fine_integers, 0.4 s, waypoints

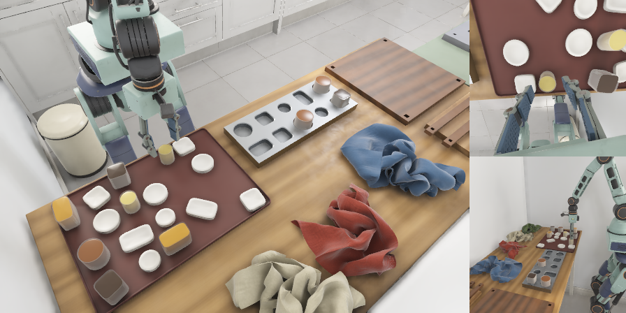R 363 -73 84, 0 0 -100, 17 -99 0, 61. Base. Camera 868 -256 669, -48 40 -78, 62 79 2
36252,-7268,8392,31260,2660,0,6086,0,0,0

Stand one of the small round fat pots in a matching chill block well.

36242,-7238,5316,31264,2652,-13,4688,3,0,0
